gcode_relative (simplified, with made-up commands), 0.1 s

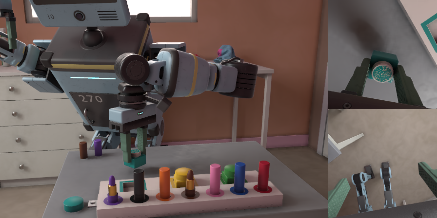R 455 -166 303, 0 0 -100, 0 -100 0, 110. L 532 265 46, 1 1 -100, 89 -45 1, 39. Base. Camera 1221 516 346, -94 -24 -25, -25 97 -1

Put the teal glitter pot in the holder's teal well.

T2 G91 G1 X19.9 Y5.6 Z4.4 A-0.3 B-1.0 C-7.3 S28.8
